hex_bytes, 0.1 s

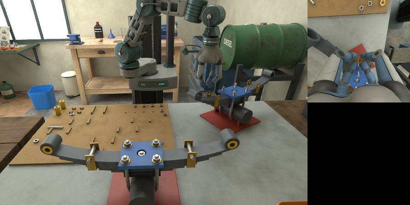R 217 306 756, 0 100 1, 73 0 69, 19, tips 0 -18 157, 19 0 157, 0 20 157, -20 0 157. Base. Camera 487, -1 46 89, 100 2 0

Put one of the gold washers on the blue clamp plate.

6ED85E7AC800800800F8580080080080480080C80080680D8118007F9800800800
